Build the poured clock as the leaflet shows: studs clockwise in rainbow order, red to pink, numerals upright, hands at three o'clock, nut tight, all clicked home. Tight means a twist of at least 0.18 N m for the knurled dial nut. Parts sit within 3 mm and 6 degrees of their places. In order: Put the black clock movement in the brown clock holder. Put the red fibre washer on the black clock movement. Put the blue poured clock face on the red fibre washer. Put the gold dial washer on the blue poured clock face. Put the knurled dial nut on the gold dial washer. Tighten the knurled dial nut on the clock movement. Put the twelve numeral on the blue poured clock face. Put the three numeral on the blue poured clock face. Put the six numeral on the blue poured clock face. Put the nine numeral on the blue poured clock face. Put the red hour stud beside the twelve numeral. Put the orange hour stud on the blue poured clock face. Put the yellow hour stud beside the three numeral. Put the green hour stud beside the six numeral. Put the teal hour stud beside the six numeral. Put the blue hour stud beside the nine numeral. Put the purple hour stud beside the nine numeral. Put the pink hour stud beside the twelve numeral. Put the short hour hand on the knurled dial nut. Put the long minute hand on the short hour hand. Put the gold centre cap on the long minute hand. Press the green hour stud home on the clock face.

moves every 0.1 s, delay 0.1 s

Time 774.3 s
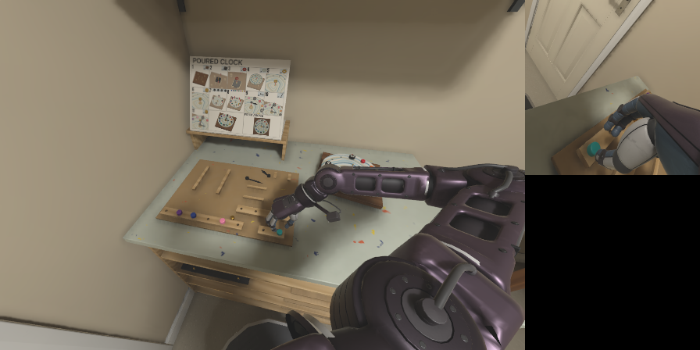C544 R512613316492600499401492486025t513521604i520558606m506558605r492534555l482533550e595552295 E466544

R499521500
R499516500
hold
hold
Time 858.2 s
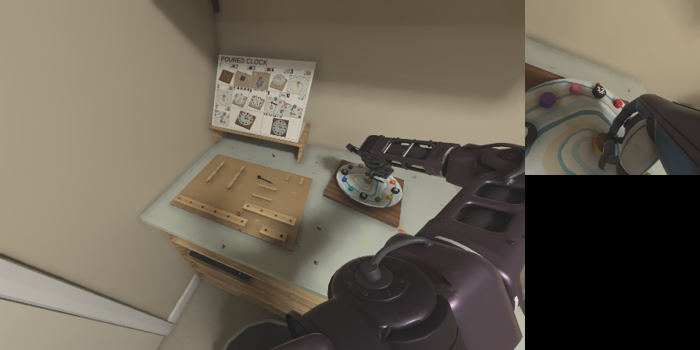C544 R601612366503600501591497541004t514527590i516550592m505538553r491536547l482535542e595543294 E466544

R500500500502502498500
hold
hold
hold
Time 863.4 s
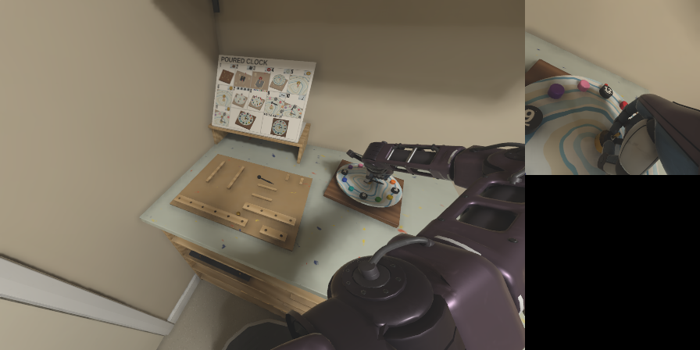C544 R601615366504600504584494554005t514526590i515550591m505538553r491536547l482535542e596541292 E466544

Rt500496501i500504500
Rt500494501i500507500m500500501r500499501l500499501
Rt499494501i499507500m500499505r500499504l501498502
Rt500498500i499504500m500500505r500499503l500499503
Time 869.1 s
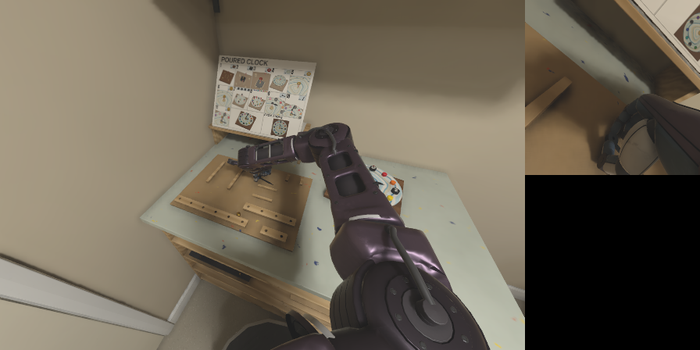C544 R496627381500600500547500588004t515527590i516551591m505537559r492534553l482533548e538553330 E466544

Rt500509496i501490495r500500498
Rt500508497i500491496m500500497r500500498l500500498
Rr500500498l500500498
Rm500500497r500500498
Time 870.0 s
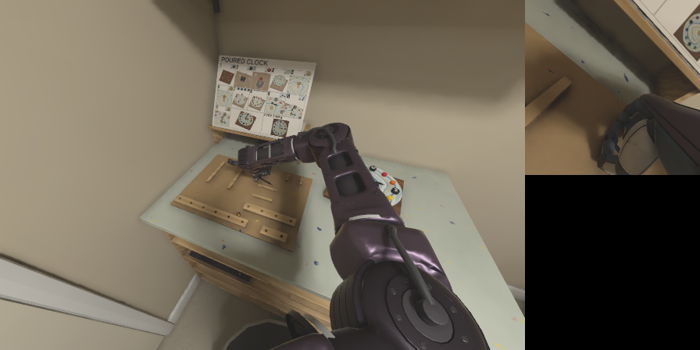C544 R496627381500600500547500588004t515527590i515551592m505537554r492534548l482534543e538553330 E466544

Rt500509496i501490494
Rt501511495i502488493
R500496499t501513493i503486491r500501499
R500489499t501515492i503484490
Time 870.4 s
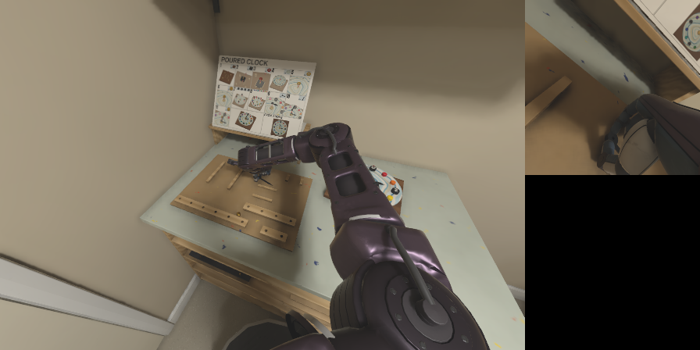C544 R496627381500600500547500588005t516527590i515550592m505538553r492535548l482535543e539553330 E466544

R503478498500496500500t500514493i503485491
R509467497500490500500t499509496i501490494m500500499r499501499
R521462496500485500500t499508497i500491495e540479491
R534464495500482500500e551480485
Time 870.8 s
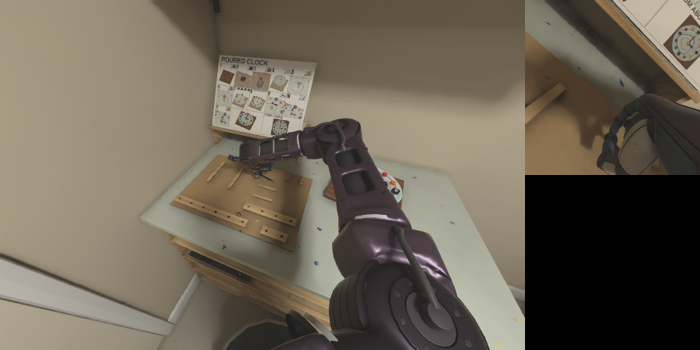C544 R499618380500600500539500592005t516527590i515550592m505538552r492536547l482535543e548547329 E466544

R545471493500481500500t500510496i502489494
R551477491500480500500t501512494i503488492m500500501
R553484491500480500500t501514493i503486491
R555489491500480500500t501515492i503485490
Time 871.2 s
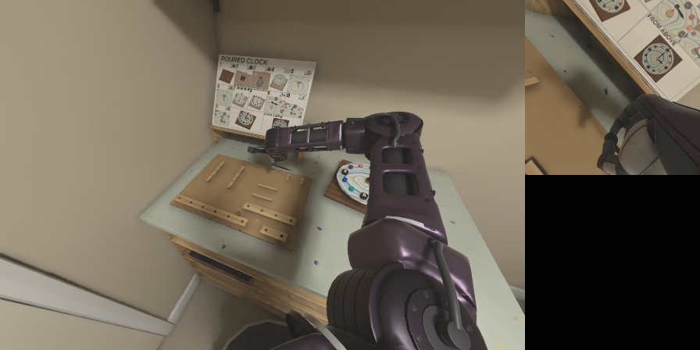C544 R516606378500600500514500599005t515527590i515550592m505538552r491536546l482535543e572544318 E466544

R555493491499480500500t501517490i504483488
R556494491499480499500t501518490i504482487
R556496491500480499500t501519490i503481487
R555498491500480500500i504481487
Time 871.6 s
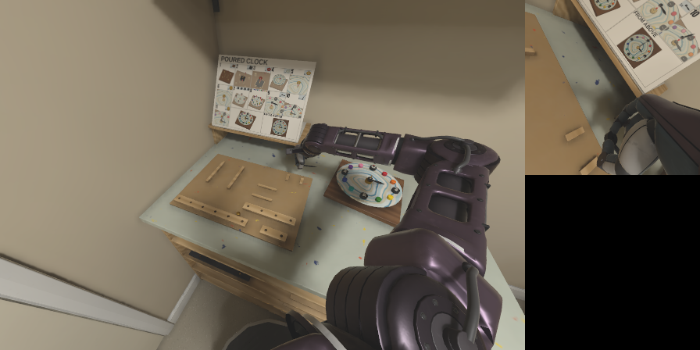C544 R538603375500600500486500599004t516527590i515550592m505538553r491536546l482535543e590551301 E466544

R554499491500479500500
R555499492500479500500e517518469
R556500492500479499500
R555500492500480499500
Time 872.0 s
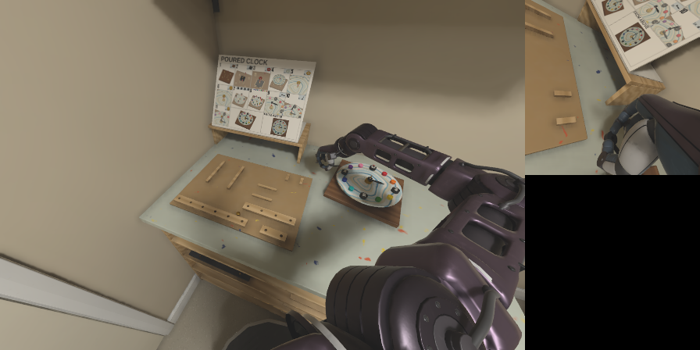C544 R561603372499600500459500591004t516527591i515550592m505538553r491536546l482535543e598559288 E466544

R555500491500480499500
R554499491500479500500
R553500492500479499500
R553503493500480499500
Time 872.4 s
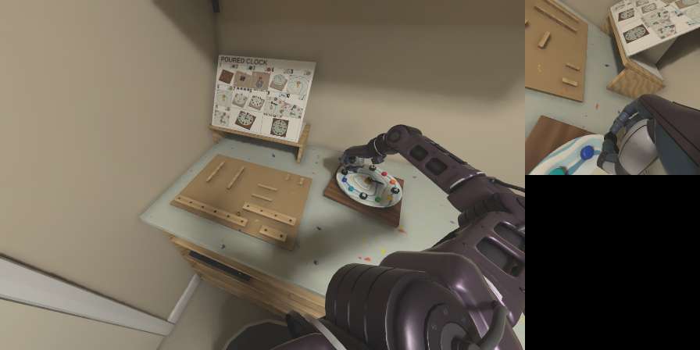C544 R583603368499600500436499577004t516527591i515550592m505538553r491536546l482535543e599560286 E466544

R545506493499482499500
R533510494499486499500
R519509497500491499500
hold
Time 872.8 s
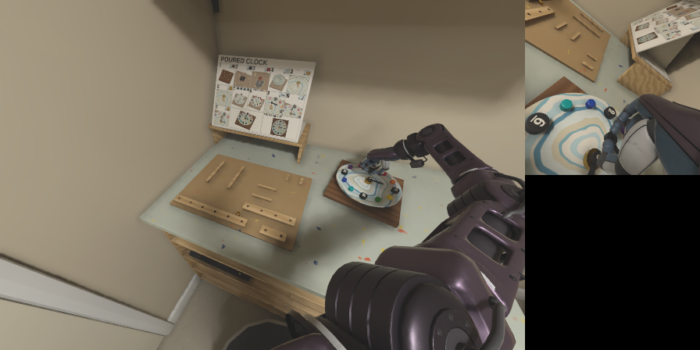C544 R600607366499600500421499561004t516527591i515550592m505538553r491536546l482535543e595558293 E466544

R501500499t500517491i504482488
Rt499512494i502486491m500500499
Rt499508496i502489494
R498499499500500499500
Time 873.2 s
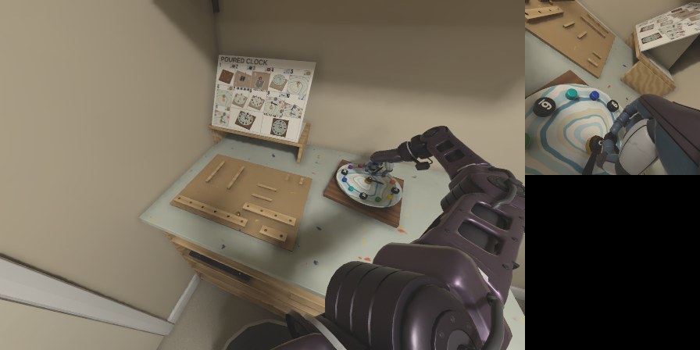C544 R601607366500600500420500560004t515527591i517550592m505538552r491536546l482535543e595557294 E466544

hold
R498500499500498499500
R498500499500494500500
R498500500501490500500
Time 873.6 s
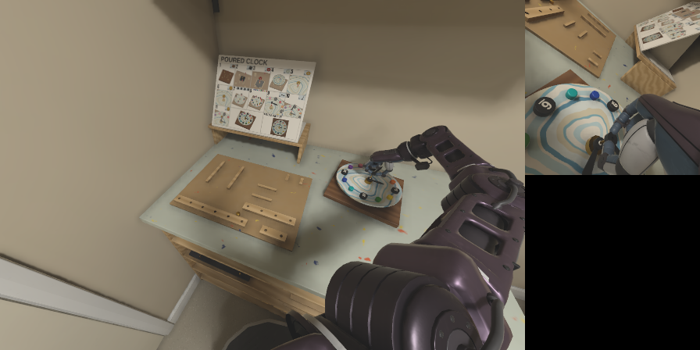C544 R601607366501600500419500558005t515527591i515550592m505538552r491536546l482535543e594557295 E466544

R497499501502488499500
R497499500502488499500
R497499499501489499500
R498500499501493500500
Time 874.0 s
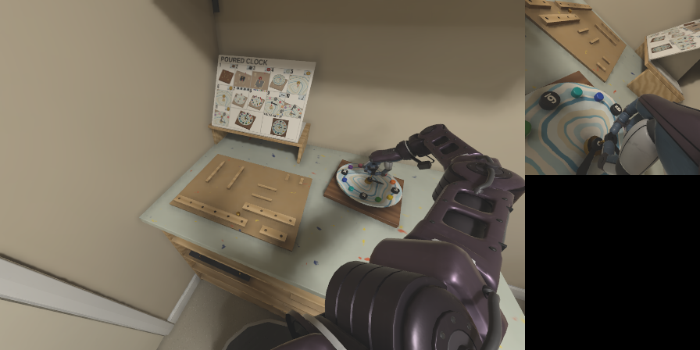C544 R601608367501600503410500544005t515527591i515550592m505538552r491536546l482535543e590553302 E466544

R498502499
R498503498
hold
R498500498
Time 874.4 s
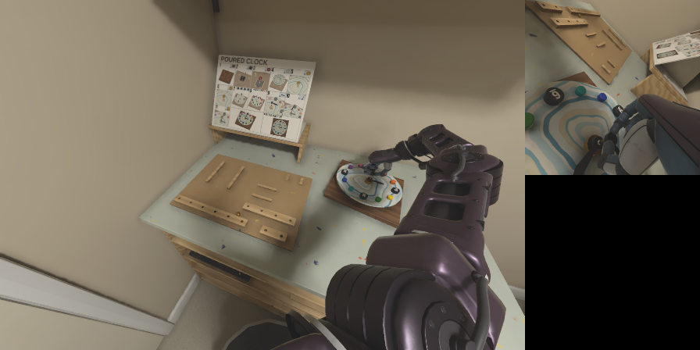C544 R601609367501600503409499540005t515527591i515550592m505538552r491536546l482535543e588552304 E466544

hold
hold
hold
R499499497
R499500497501500500500
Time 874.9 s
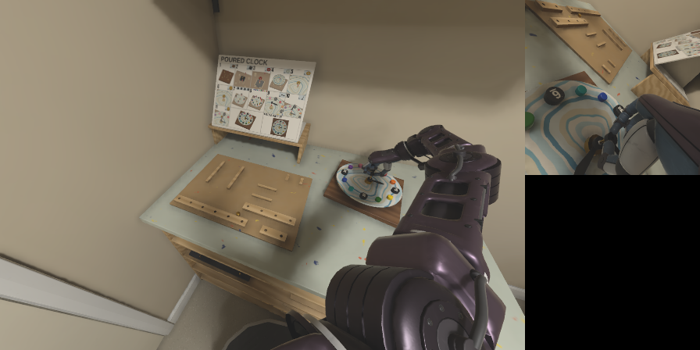C544 R601609367501600503409499541005t515527591i515550592m505538552r491536546l482535543e588552304 E466544

R498501498
R498501498
R498502498
Rt501511496i503488492m500500501
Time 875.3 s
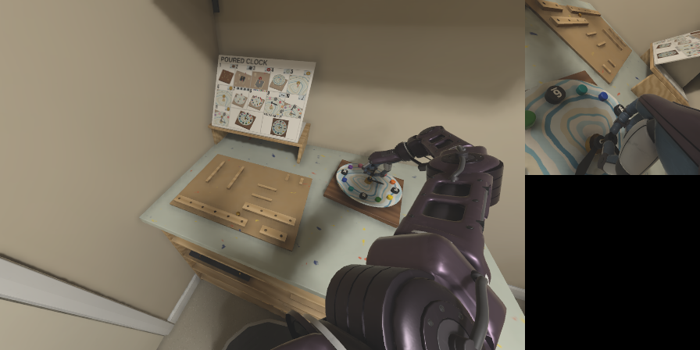C544 R601609367500600504409499541005t515527590i515550592m505538552r491536546l482535543e588552304 E466544

Rt501513495i503486491
Rt501515494i503485490
Rt502517492i504484489
Rt502517491i504482487
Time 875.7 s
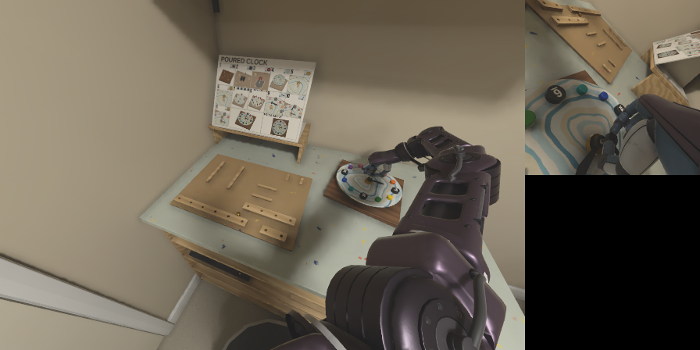C544 R601610367501600504409499541004t514527590i516549592m505538553r491536546l482535543e588552304 E466544

R498499498t502518491i504482486
R498498498t502517492
R498497498
R498496498t501513495i503485490m500500499
